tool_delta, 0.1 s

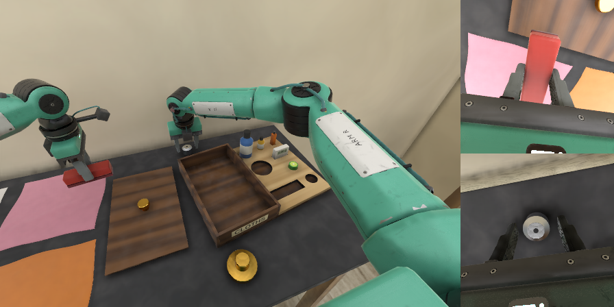R -164 499 626, -7 98 16, 94 1 35, 58. L -384 400 398, 0 100 1, 43 1 -90, 35. Base. Head -20 40. Camera 527, 0 65 76, 100 0 0

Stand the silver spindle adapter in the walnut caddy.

R500498501500500500498 L500500500500500500495 B500500500 E500500
